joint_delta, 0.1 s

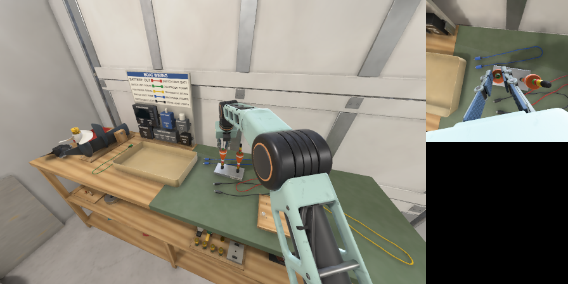R joints -48 44 -2 58 -3 53 7, 551 534 183, 35 28 -90, 65 -76 2, 25. Torso joints 277. Camera -8 189 615, 68 51 -53, 60 -80 0

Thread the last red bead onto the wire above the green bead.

R497470499547498483503500
